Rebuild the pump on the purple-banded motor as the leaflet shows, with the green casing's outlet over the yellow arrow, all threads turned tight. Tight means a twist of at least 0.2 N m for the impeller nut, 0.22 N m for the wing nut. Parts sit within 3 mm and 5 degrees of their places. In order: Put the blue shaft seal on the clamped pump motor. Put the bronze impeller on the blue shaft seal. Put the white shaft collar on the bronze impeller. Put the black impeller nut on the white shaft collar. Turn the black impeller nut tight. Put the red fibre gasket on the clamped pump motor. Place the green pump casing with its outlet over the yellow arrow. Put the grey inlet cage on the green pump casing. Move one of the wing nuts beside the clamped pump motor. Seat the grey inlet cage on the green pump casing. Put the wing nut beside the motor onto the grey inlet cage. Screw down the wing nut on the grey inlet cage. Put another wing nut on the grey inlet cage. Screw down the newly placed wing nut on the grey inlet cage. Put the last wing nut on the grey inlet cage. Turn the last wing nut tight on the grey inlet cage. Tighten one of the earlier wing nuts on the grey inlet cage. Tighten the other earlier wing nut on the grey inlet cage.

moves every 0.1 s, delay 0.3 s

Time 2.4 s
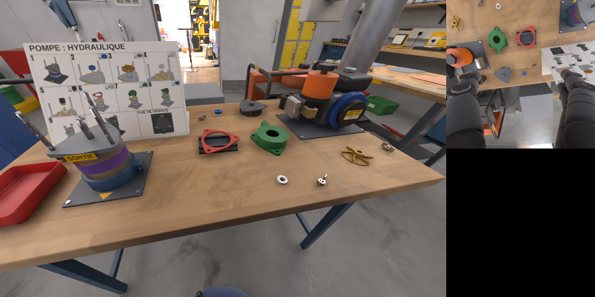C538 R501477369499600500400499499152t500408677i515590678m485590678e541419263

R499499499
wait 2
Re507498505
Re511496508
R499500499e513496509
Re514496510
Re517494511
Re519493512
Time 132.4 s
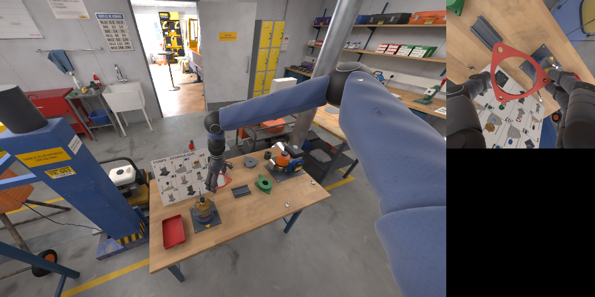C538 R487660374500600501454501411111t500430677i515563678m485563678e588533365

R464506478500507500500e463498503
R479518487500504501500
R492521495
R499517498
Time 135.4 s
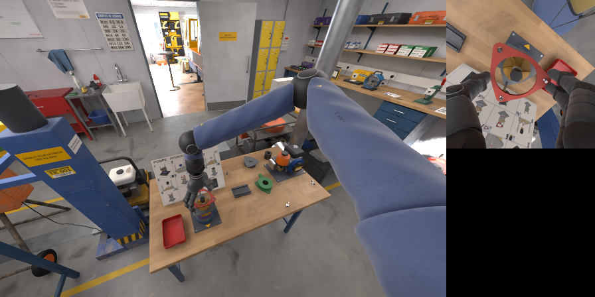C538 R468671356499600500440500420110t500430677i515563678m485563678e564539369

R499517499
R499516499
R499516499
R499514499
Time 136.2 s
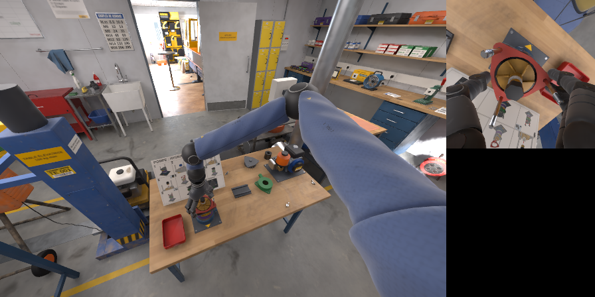C538 R468686356500600500440500420110t500430677i515563678m485563678e562549370

hold
hold
R499500499t500506501i500495501m500496501
R499499499t500501500i500500501m500500501
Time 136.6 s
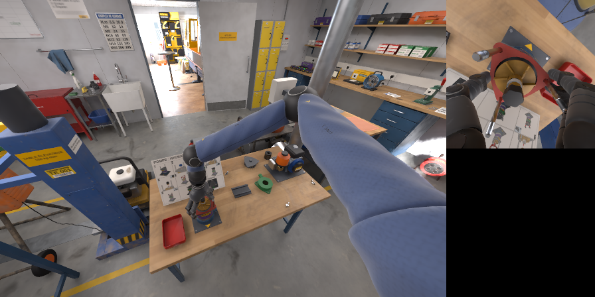C538 R468688356499600501440500420110t500430677i515563678m485563678e562551370

Rt500499500i500501500m500501500
Rt500497500i500502500m500502500
Rt500496500i500503500m500503500
Rt500493500i500508500m500509500
Rt500498500
Rm500505500
Rt500502500i500501500m500501500
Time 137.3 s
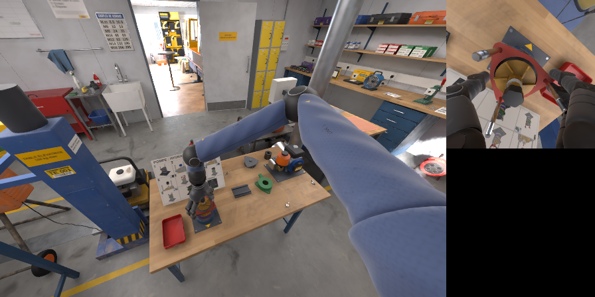C538 R468688356499600501440500420118t500426677i515567678m485567678e562551370

hold
Rt500501500
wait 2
R499490499t500505500i500495500m500495500
R500480499e502485499
R500473499
R499471499t500503501i500497501m500497501
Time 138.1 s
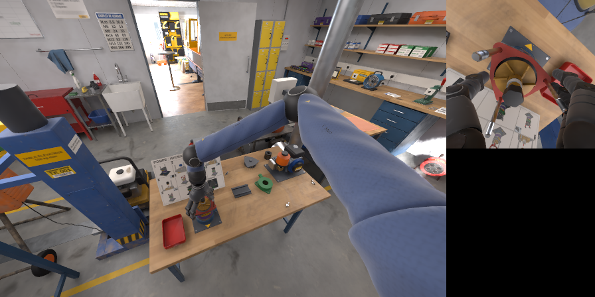C538 R468688356499600501440500420125t500426677i515573678m485573678e562551370

R499471499t500500501i500499500m500499500
R499470499499500499500t500503500i500495500m500496500
R499470500t500509500i500491500m500491500e502478497
R499470499t500500499i500501500m500501500
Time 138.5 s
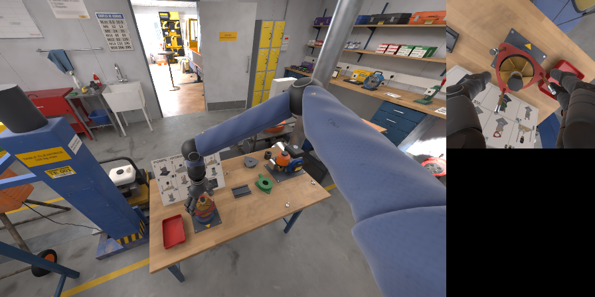C538 R468678356498600501440500420115t500430677i515568678m485568678e564544370

R498464499
R503462501
R521474512500498500500t500498500
R540490525500497500500i500501500e543489492
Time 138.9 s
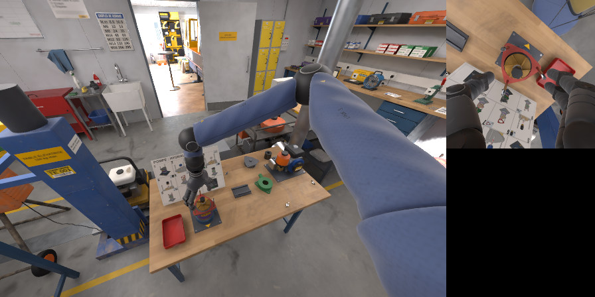C538 R469665356499600501440500420104t500436677i515562678m485563679e565534368

R551504530499496500500
R552511531500496499500
R551515531500496499500
R548516530500496500500e541508490
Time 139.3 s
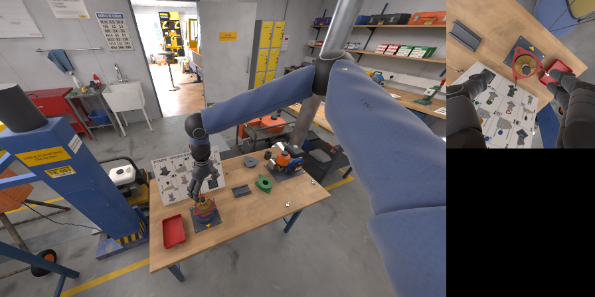C538 R475654360499600501441500419113t500431676i515567678m485567678e577525366

R549518529500496500500e539508489
R550518530501496499500e537509489
R550518530501496499500e534511489
R550518530501496500500e533511488
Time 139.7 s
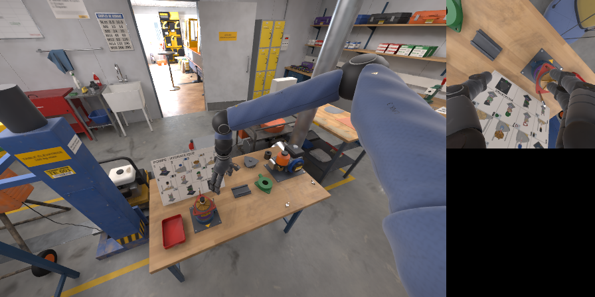C538 R500661375499600500447499415114t500431677i515567678m485567678e596528361

R550519529501496500500e530510488
R549518529501496499500
R549519530501497499500
R548520530501497500500
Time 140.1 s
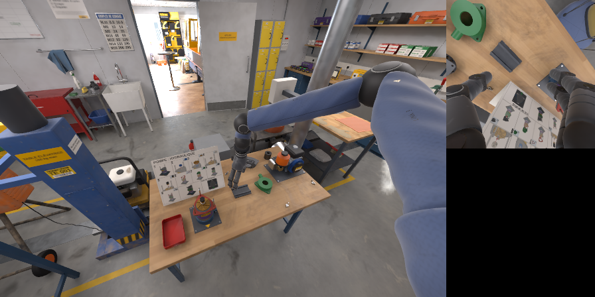C538 R522669389499600500453499412114t500431677i515567678m485567678e611532357

R548522529501496500500e516513493
R546523527501496499500
R540523524501497499500
R533522520501497499500e512529496
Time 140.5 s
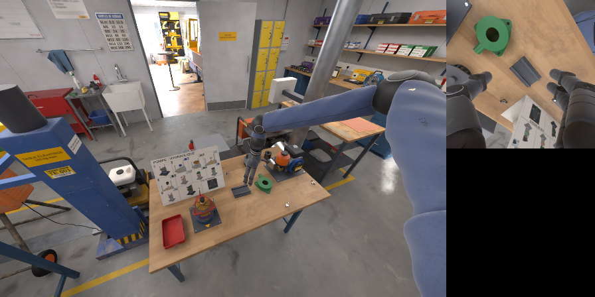C538 R544678403499600500458499409114t500431677i515567678m485567678e622537352

R519518512e509528497
R510515505
R502506501501500500500
hold
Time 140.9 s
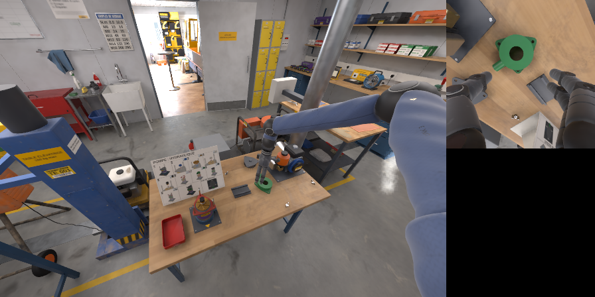C538 R561689414500600499463499407114t500431677i515567678m485567678e627544350

hold
hold
R499499499
hold
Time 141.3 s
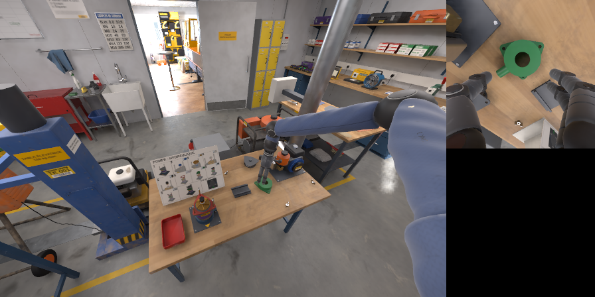C538 R564692416500600500463500407114t500431677i515567678m485567678e628547350

hold
hold
hold
hold
R499498499
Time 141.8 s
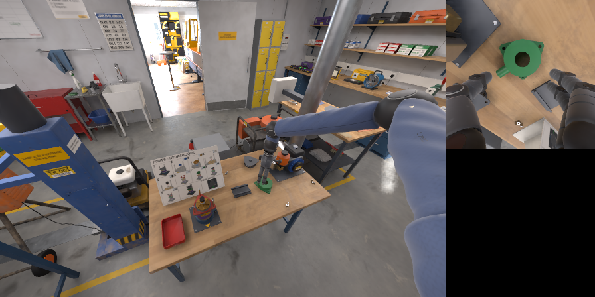C538 R564693416500600500463500407114t500431677i515567678m485567678e628547350

hold
R499498499
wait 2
R503505497
R507512495
R510519493
R511522492500501500500
R509520494
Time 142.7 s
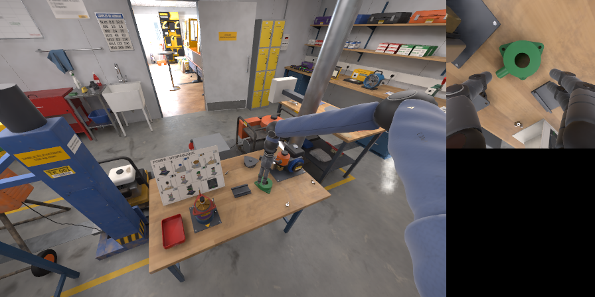C538 R566694415500600500463500407114t500431677i515567678m485567678e628548350

R505516496
R501514497
R499513498
R499512499
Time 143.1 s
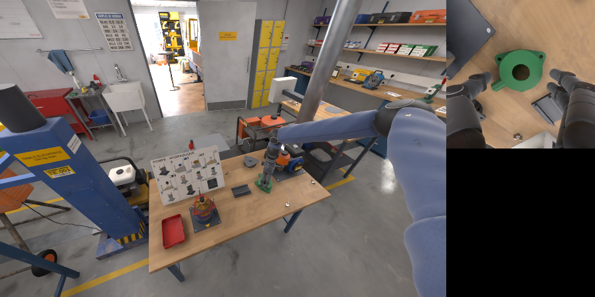C538 R570704413500600500462500407114t500431677i515567678m485567678e630554348

R500509499e495507503
R500504499
R499500499
hold
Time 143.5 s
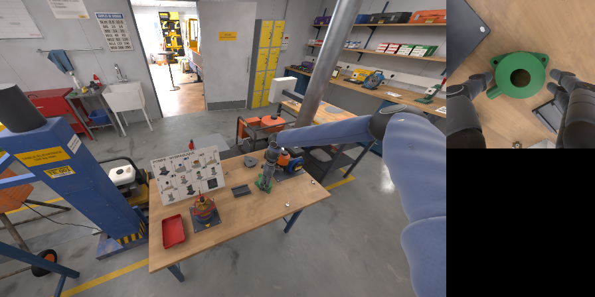C538 R570710413500600500463500407114t500431677i515567678m485567678e630558349

hold
Rt500505500i500496500m500497500
Rt500506500m500496500
Ri500496500
Ri500495500m500496500
Rt500501500m500496500
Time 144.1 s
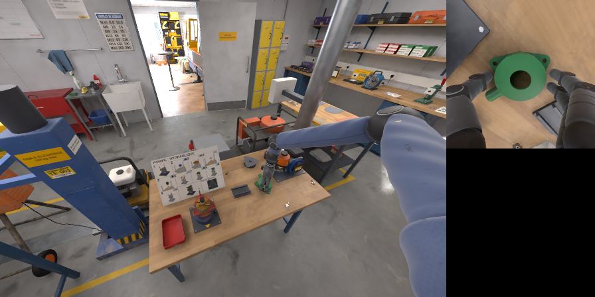C538 R570712413500600500462500407112t500432677i515566678m485567678e629559349

Rt500502500i500495500m500496500
Rt500503500i500495500m500496500
Rt500503500i500495500m500496500
Rt500503500i500495500m500496500
Rt500503500i500501500m500496500
Rt500499500i500501500m500496500
Rt500500501i500499500m500500499
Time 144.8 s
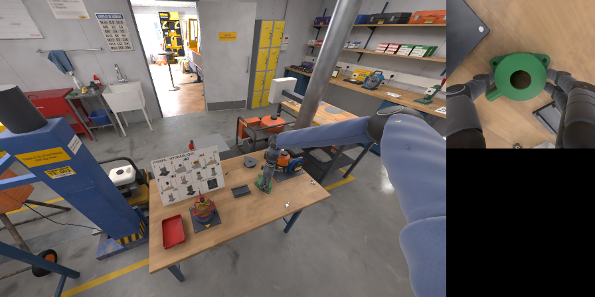C538 R570712413500600500462500407095t500439676i515557678m485557678e629559349

Rt500508500i500493500m500495500
Rt500517500i500487500m500488500
Rt500522498i500483499m500484499
R499496499m500484499
R499493499t500522498i500482499m500483499
R499489499
R499486499
R499485499
R499484500
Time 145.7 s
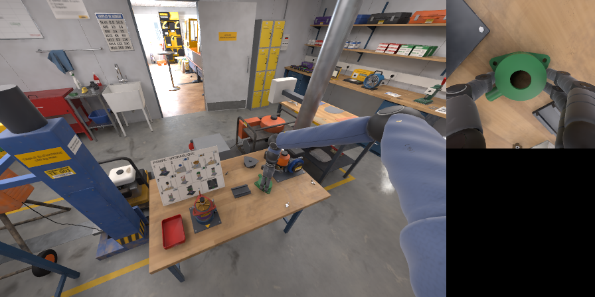C538 R570711412500600500462500407091t500442677i515556678m485555678e629559349

R499486499
R499489499
R499493499
hold
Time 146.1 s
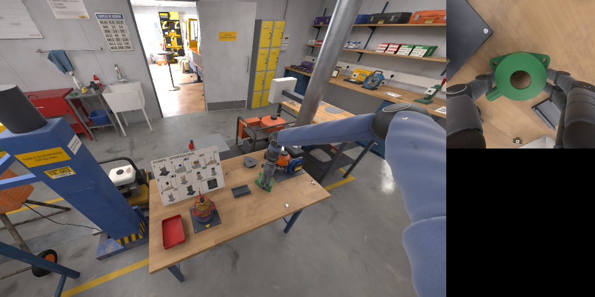C538 R570706413500600500462500407091t500442677i515556678m485555678e631556348

hold
R495488497500496500500
R489478493500490500500
R478469487501479500500e494476503
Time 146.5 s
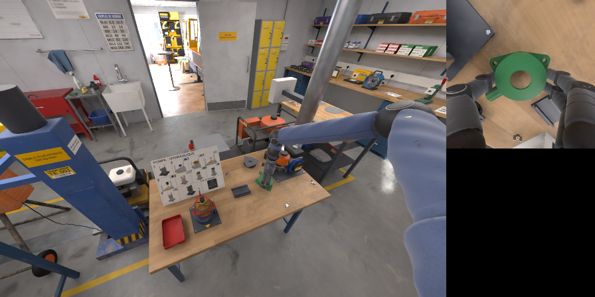C538 R570704413500600500462500407091t500442677i515556678m485555678e631555348

R468467480500469500500e494481503
R462466477500464499500e494487503
R462469476500463499500
R461470477499462500500
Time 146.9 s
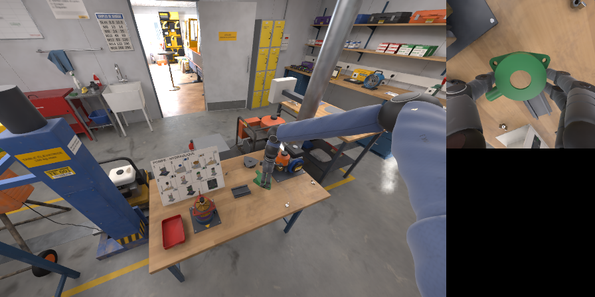C538 R563695409500600501485500401091t500442677i515556678m485555678e630549348

R460472476499462500500
R460473475499462500500e478477509
R461474476499462500500e476476509
R461474476499462500500e476475508
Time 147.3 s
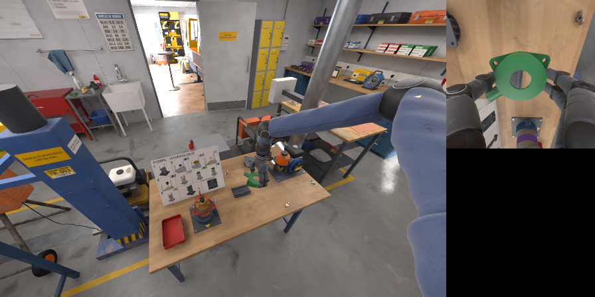C538 R547682399500600501541500409091t500442677i515556678m485555678e626540350

R461474476499462500500e474477508
R461474476499462500500e474477507
R461475476499462500500e471478507
R461475477500462500500e470478506
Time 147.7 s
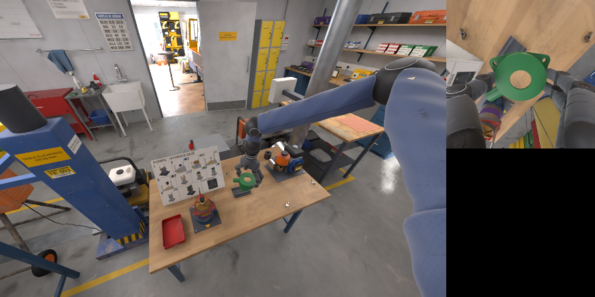C538 R531672388501600500585500447091t500442677i515556678m485555678e616529354

R460474477500462501500e470477504
R460474476499462501500e469477503
R461474476499462500500e467478503
R461476475499462500500e466478502
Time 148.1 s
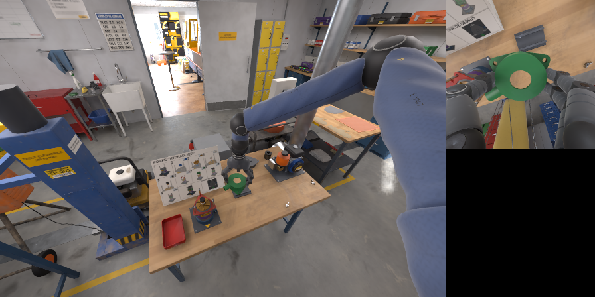C538 R514662378501600501600499502091t500442677i515556678m485555678e603518357

R461477476499462500500e465477500
R461479476499462500500e464479499
R461481477499462500500e464482499
R461487476499462500500e463487500
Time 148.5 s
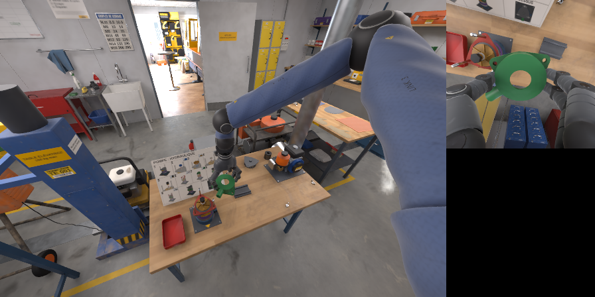C538 R498653368501600501582499557091t500442677i515556678m485555678e588507358

R464496478499465500500e464494502
R477514486499479500500e474508506
R492529495500493501500
R500529499500499501500
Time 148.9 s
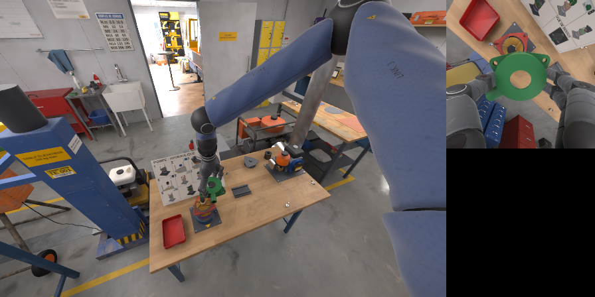C538 R481647358501600501537499593091t500442677i515556678m485555678e570498357

R501519500
R500508499
hold
hold
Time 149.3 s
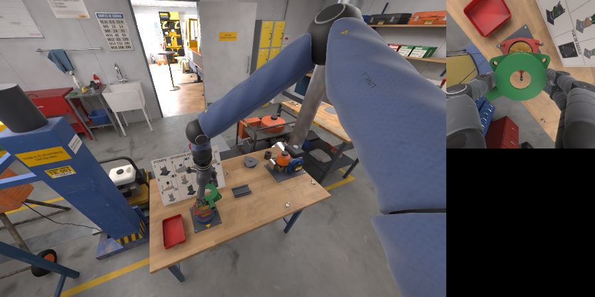C538 R478658356501600500525499597091t500442677i515556678m485555678e562504360

hold
hold
hold
hold
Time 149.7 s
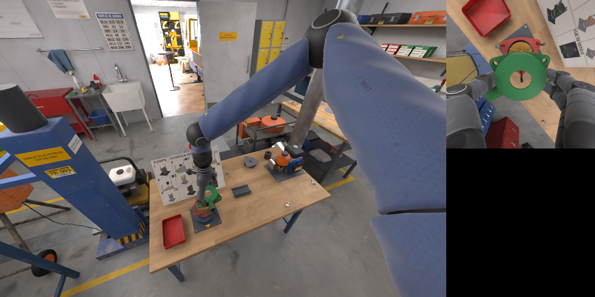C538 R478659356501600501525499597091t500442677i515556678m485555678e562506361

hold
hold
R491498500
R484500501
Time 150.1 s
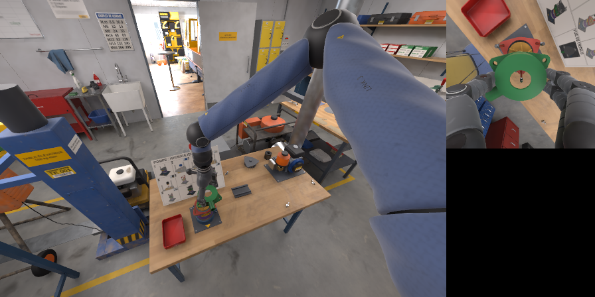C538 R478659356501600501525499597091t500442677i515556678m485555678e562506361

R481502502
R482502502
R488504501500501500500
R496506499
R500506499
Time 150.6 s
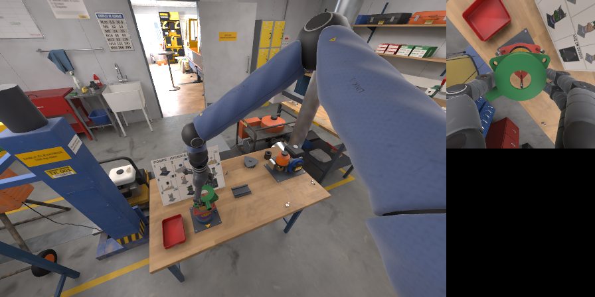C538 R473660357501600501525499597091t500442677i515556678m485555678e557508362

R500504499
R499501499
hold
hold
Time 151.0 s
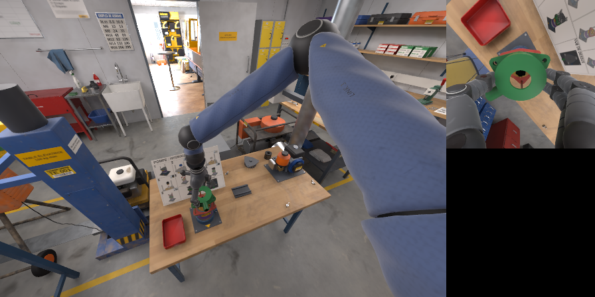C538 R470663357501600500526499597091t500442677i515556678m485555678e555511363

R498505499
R499512499
R499517499e494513504
R499517499
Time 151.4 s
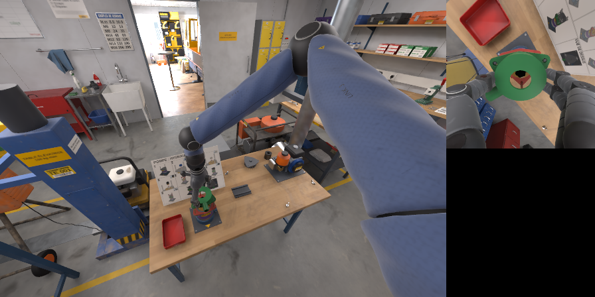C538 R470664357501600500526499597091t500442677i515556678m485555678e554512363

R499517498
R499517499
R499515499
R499513499
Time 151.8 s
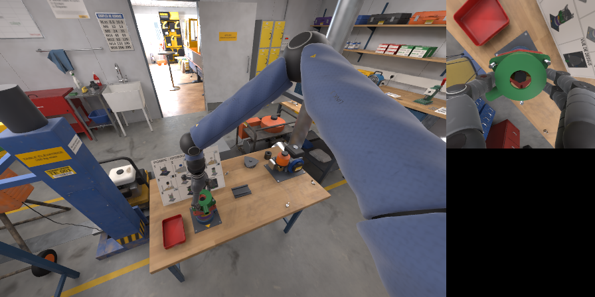C538 R470672357501600500526499597091t500442677i515556678m485555678e552517365

R499509499
R499505499
hold
hold
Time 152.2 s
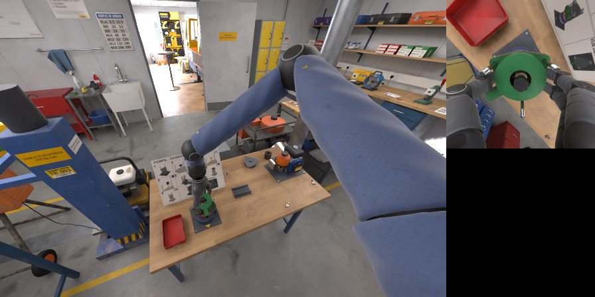C538 R470680357501600500526500597091t500442677i515556678m485555678e550523366

Rt500511500i500491500m500491500
R499499499t500499500i500499500m500499500
Rt500498500i500501500m500501500
R499499498t500498500i500503500m500503500
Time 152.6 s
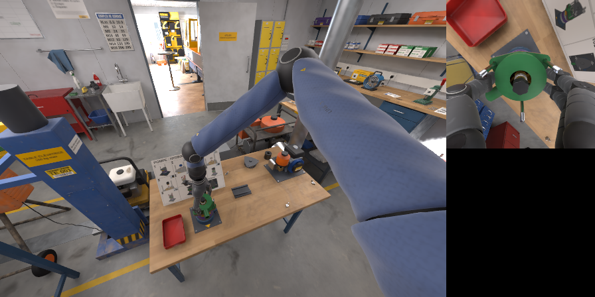C538 R470681358501600501526499597092t500442677i515556678m485555678e550524367

Rt500497500i500504500m500504500
Rt500493500i500508500m500509500
Rt500493500i500508500m500509500
hold
Ri500502500
hold
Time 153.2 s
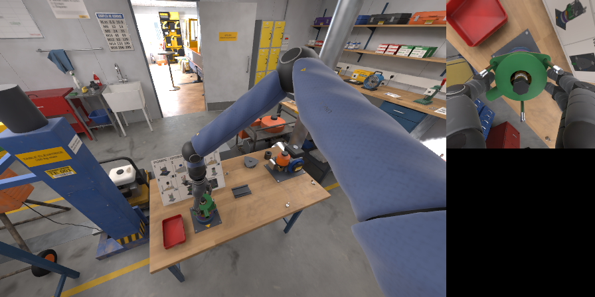C538 R470681357501600500526499597105t500435677i515563678m485562678e550524367

R500500499
hold
R499499499
hold
R499494499t500510500i500492500m500492500
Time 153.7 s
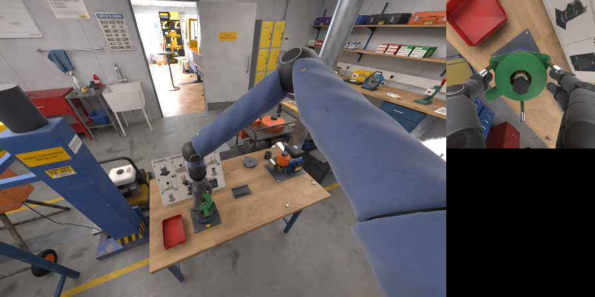C538 R470681357501600500526499597112t500432677i515566678m485567678e550524367

R499485499t500514500i500489500m500488500
R499476499t500511500i500489500m500488500
R499471499t500502500i500488500m500488500
R499470499t500490500i500488500m500488500
R499470499i500488500m500488500
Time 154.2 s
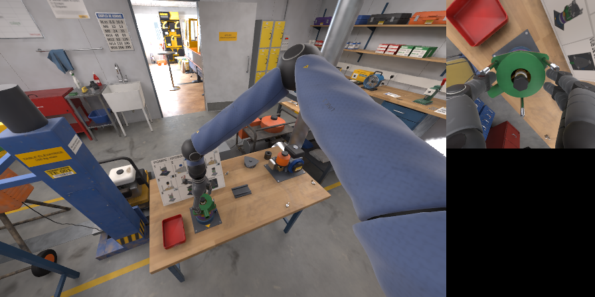C538 R470677357501600500526499597093t500442677i515558678m485558678e551522366

R503472504500502500500i500488500m500488500e510479493
R510475514501506500500i500488500m500488500
R520483526505510503500i500488500m500488500
R530495537512515508500t500503500i500493500m500493500
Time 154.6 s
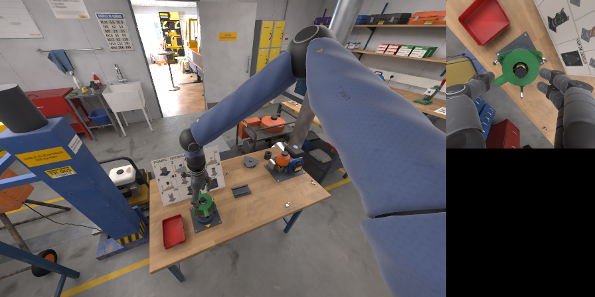C538 R470665357501600501526499596086t500435677i515544678m485544678e554513364

R535505541517518511500t500512500i500497499m500498499
R535508539520517513500t500508500i500497500m500497500
R533509538522517513500t500512500i500495500m500495500e553522497
R532510540522517513500t500511499e550525496
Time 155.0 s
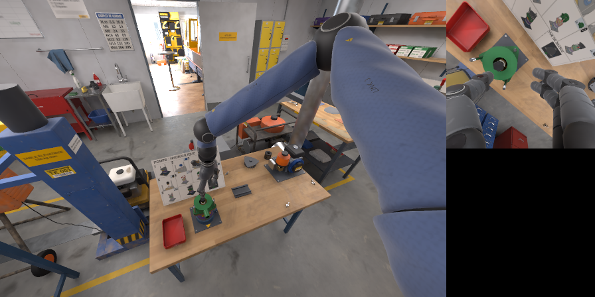C538 R481659371494599513544491590074t500436677i515532678m485532678e569508362

R533511542517517512500t500511500e546529495
R536512546511518509500t500512500m500499500
R537512548505519508500t500512500
R535511547502518507500t500512500e543536492
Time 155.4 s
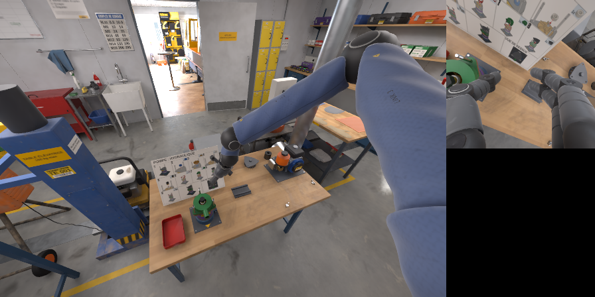C538 R492663387483590540565479573057t500449677i515528678m485528678e590516360

R535510546500517506500t500512500e541538491
R537511547499518507500t500506499i500495499m500495499e530529492
R535511549496518506500t500502500i500501500m500501500e524530493
R534509549489518504500t500502500i500501500m500501500e515532497
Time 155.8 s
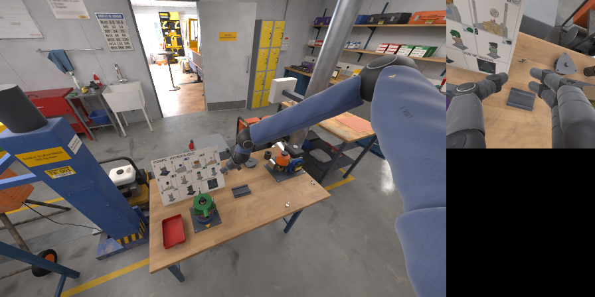C538 R510669411486584553586484548039t500465677i515527678m485527678e607528358

R534510547482517502500
R529509543478516501500
R525508539478515500500
R522508533481513500500
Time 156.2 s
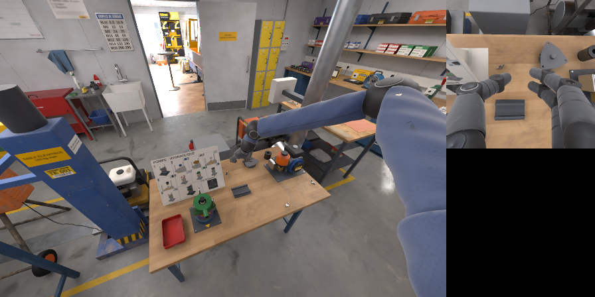C538 R526674433493589544597495524034t500470676i515526678m485526678e617541355

R521507529483512500500
R521508528485511499500
R521512529490511499500
R519515528494511499500
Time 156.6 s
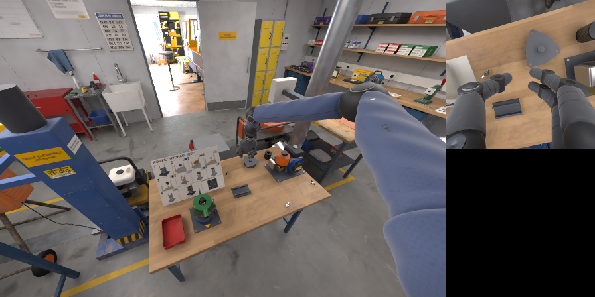C538 R538679448498599515600501504033t500471676i515527678m485527678e606546360

R514516519497508499500
R507512509500505499500
R503505502
R501500499
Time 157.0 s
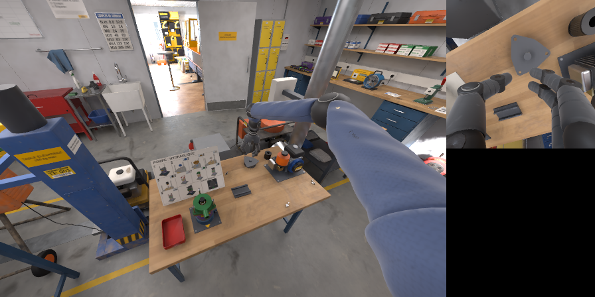C538 R547685460499600499599501488033t500472676i515527678m485527678e588555366

hold
R498499499
hold
hold
